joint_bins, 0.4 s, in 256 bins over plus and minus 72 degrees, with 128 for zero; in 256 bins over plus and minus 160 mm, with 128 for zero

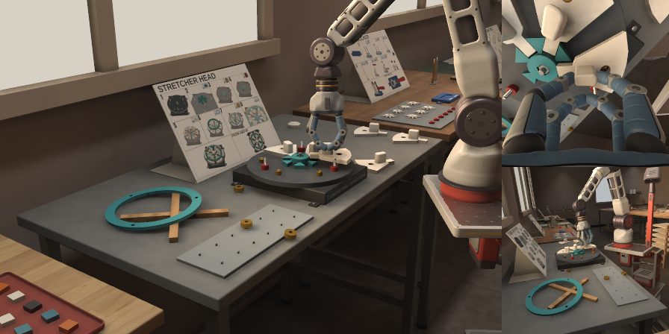R joints 15 11 128 13 45 158, 674 -61 108, -1 17 -99, -100 5 2, 27, tips 18 -20 147, 18 23 147, -18 7 142, -18 -5 142. Torso joints 373. Base. Camera 771 1427 584, 7 -94 -34, -100 -7 -2

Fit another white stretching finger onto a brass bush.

128 130 129 129 127 127 24 128 128 128 128 127 128 128 128 129 128 128 128 128 128 128 128
